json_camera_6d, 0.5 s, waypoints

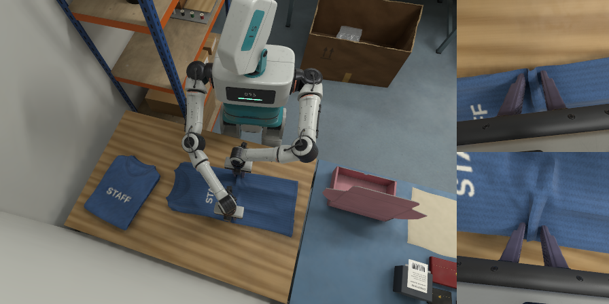R 12 322 1372, 6 42 91, 98 16 -14, 31. L 57 119 1460, 6 41 91, 98 16 -13, 32. Base. Camera 1397, -6 -41 -91
{"right": {"position": [0.012, 0.322, 1.372], "rotation": [0.204, -0.896, 0.395, 0.977, 0.159, -0.142], "gripper": 0.031}, "left": {"position": [0.057, 0.119, 1.460], "rotation": [0.202, -0.898, 0.391, 0.978, 0.161, -0.135], "gripper": 0.032}, "base": [0.000, 0.000, 0.000]}

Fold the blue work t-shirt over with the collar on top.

{"right": {"position": [0.012, 0.323, 1.376], "rotation": [0.204, -0.897, 0.391, 0.977, 0.160, -0.142], "gripper": 0.022}, "left": {"position": [0.058, 0.121, 1.464], "rotation": [0.203, -0.900, 0.387, 0.977, 0.162, -0.136], "gripper": 0.022}, "base": [0.000, 0.000, 0.000]}
